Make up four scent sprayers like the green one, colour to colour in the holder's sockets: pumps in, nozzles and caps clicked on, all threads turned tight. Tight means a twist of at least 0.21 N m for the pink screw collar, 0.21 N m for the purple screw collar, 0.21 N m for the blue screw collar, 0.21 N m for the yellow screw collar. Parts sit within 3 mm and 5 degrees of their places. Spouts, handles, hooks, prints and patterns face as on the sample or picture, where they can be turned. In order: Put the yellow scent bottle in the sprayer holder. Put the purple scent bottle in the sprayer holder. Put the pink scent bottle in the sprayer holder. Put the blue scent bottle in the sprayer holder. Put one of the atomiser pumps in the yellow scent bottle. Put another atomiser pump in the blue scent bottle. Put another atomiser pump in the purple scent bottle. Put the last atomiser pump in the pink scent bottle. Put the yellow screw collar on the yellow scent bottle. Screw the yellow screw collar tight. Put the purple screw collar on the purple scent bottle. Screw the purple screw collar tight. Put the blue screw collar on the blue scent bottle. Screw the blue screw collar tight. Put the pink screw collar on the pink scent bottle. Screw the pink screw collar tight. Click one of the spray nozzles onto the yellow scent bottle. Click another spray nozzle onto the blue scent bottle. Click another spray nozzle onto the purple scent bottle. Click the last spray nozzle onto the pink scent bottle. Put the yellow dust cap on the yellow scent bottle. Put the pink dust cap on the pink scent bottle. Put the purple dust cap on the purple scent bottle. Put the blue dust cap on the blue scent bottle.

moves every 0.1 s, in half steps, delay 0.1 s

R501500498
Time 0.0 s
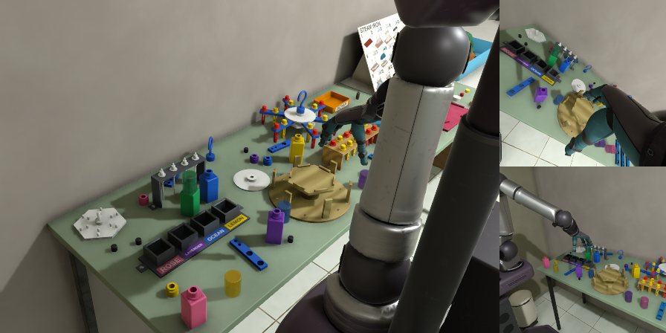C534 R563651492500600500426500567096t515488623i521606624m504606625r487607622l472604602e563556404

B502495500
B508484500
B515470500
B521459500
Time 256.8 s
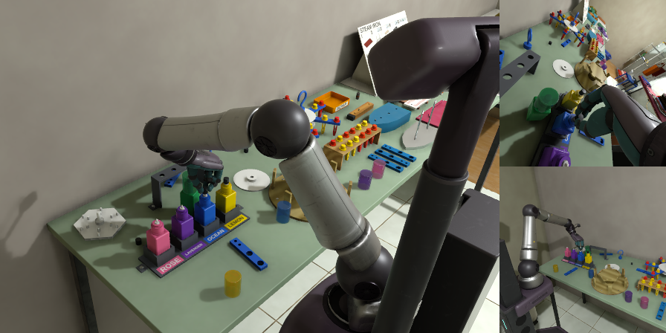C534 R480685495505600502577495563005t515535624i524554625m506556625r490542557l478541552e517598421

R503510499t502525490m500486493r500501499
hold
R503508499
hold
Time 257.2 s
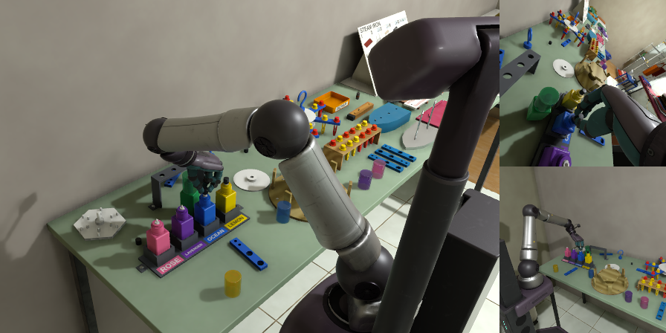C534 R480685495505600502577495563004t515536624i525553625m508557625r490543556l478542551e517598421

Rm498487493r500500499
hold
hold
R503510499
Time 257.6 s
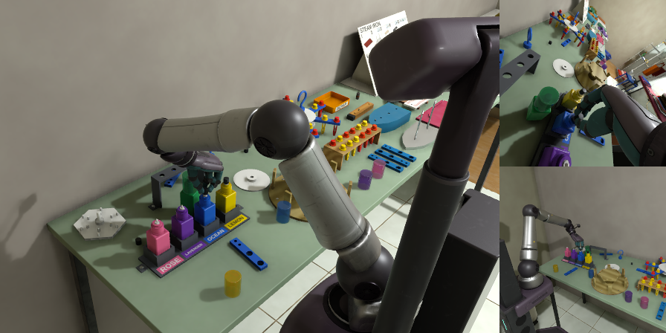C534 R480685495505600502577495563004t515536624i525553625m508557625r490543556l478542551e517598421

R503514499
R503516499
R503518499t504524490m498486493
R503522499
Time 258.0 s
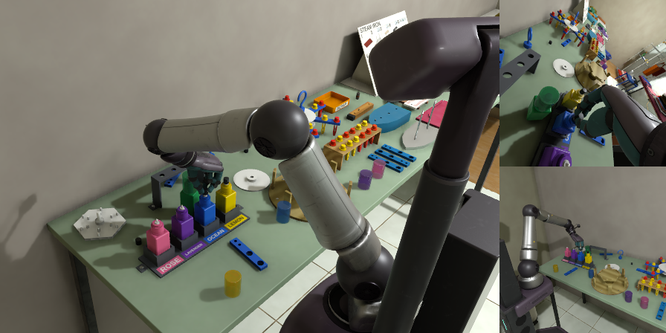C534 R480686495505600502577495563004t515536624i525553625m507557625r490543556l478542551e516598421

R503518499
hold
Rt503526489i496489495m498487494
hold
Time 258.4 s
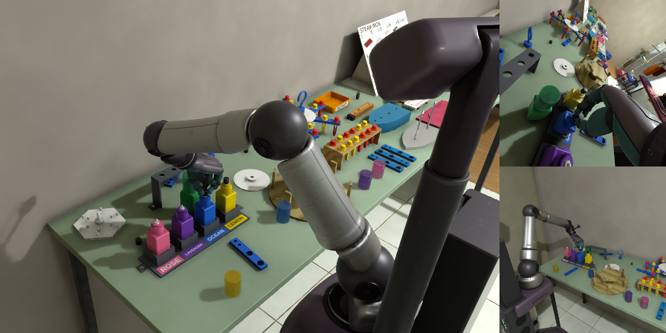C534 R480687495505600502577495563004t515536624i525552625m507557625r490543556l478542551e516598421

hold
hold
hold
R503508499t502513496i498494498m501493498
R503500499t500499500i500499500m500499500
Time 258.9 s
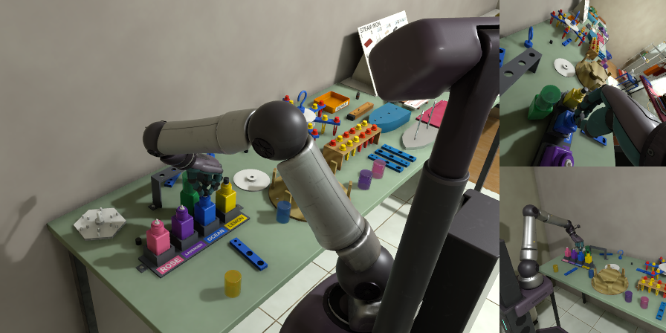C534 R479687495505600502577495563003t514537624i525552625m504557625r490543556l478542551e516598421

R503498499t500498500i500502500m500502500
R503498499t500496500i500504500m499504500
R501486498500498500500t500493500i500513500m500508500r500499502l500499501
R499472497502492501500t501492500i500513499m501509500r500497503l500500503
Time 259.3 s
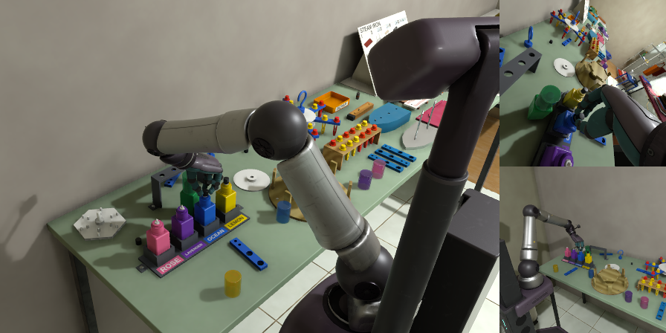C534 R479686495506600502577495564016t514531624i525561625m504563625r490542557l478541552e516598421

R486460492501470503500t501496501i499510500m502505500r500498506l500499504
R473458487499446502500i499503500m502501500r500499504
R455470479499420502500i499499500m501498500r500500503l501498504
R445482477499400502500i499498500r500500502
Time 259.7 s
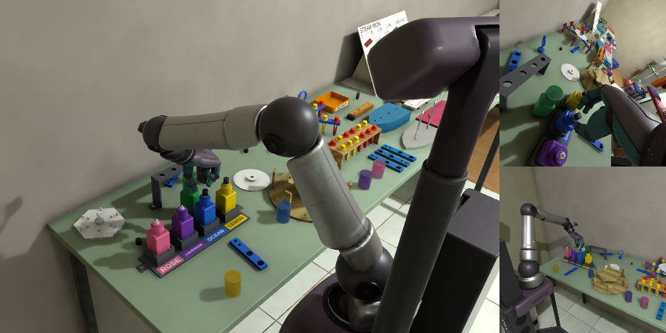C534 R474680493504600503554495584023t515528625i524566625m506566625r490540562l478540556e523594418

R435492473497388503500r500500502l501499503
R434496472497382503500r500500502
R432498470497380501500r500500502l500500502
R432498470499380502500r500500502
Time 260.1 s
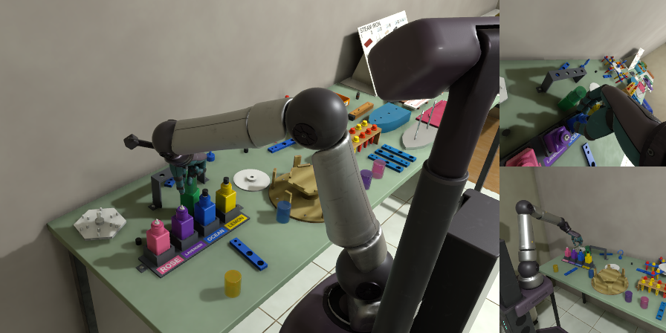C534 R463680488502600502491498600022t515528625i523565625m506565625r490540565l479539559e533589417

R432502470497380501500r500500502
R434506472497382503500
R437514474497386503500
R438522477497390503500
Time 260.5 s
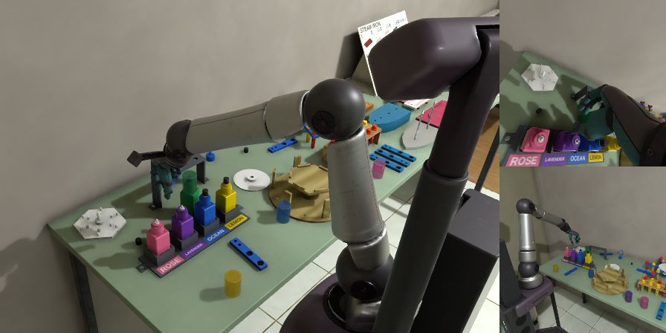C534 R453681484501600501438500579022t515528625i523565625m506565625r490540566l478539560e539588424

R439538479499394502500
R439558479499396502500
R447580482497406503500
R455598483497420503500e490574658
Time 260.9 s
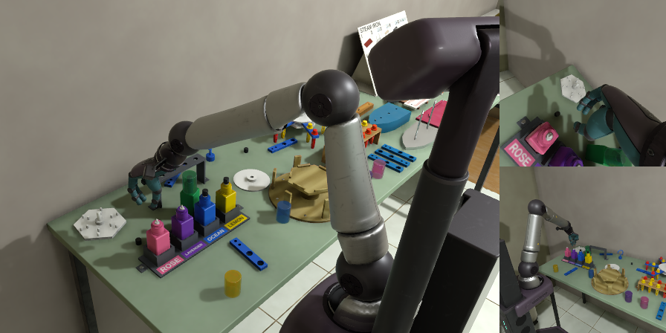C534 R443690480502600501405501532022t515528625i523565625m506565625r490540566l478539560e539592443

R470604490497444503500
R482602492497464503500
R492584494
R497564497
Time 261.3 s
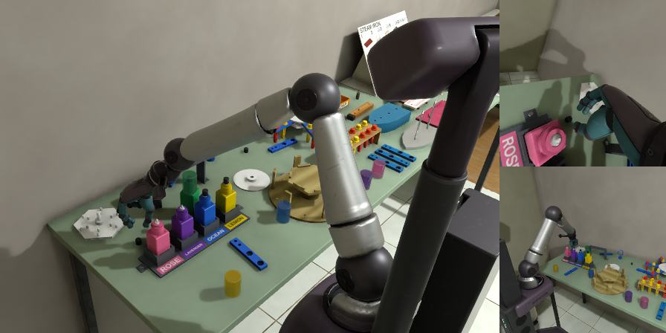C534 R438706478501600500400501506022t515528625i523565625m506565625r490540566l478539560e536603461

R501540498
hold
hold
R503502499500498500500
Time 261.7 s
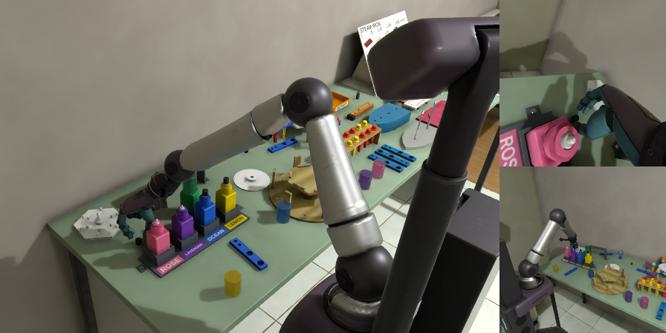C534 R438711478500600500400500505022t515528625i523565625m506565625r490540566l478539560e534606463

hold
hold
hold
R502504501
R502510501
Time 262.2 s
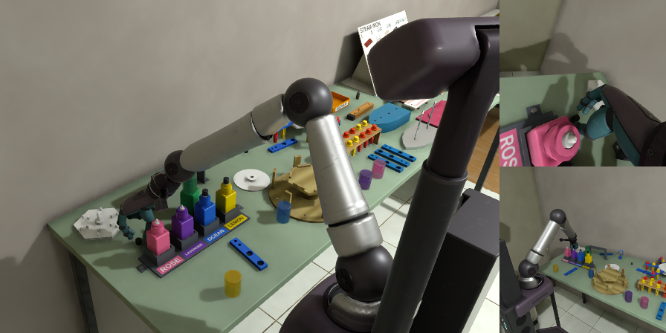C534 R438711478500600500400500504022t515528625i523565625m506565625r490540566l478539560e534606464

R502518501
R502522501
R503518499
R503514499
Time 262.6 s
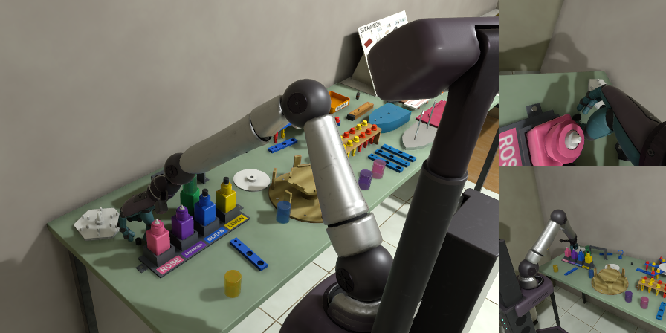C534 R438714478501600500400501504022t515528625i523565625m506565625r490540566l478539560e533608465

hold
hold
hold
hold
